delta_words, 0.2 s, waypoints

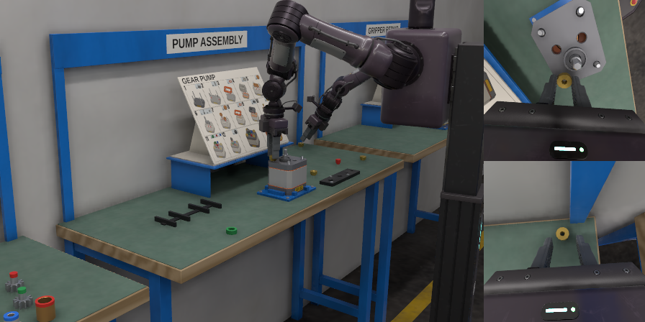R 281 550 2485, -45 83 34, 60 0 80, 39. L 104 461 1837, 0 100 0, 39 0 -92, 24. Base. Camera 1444, 0 26 97, 100 -1 0

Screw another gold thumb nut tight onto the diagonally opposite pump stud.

R down 1 L left 1 away 1 cw 17 open 15 B500500500
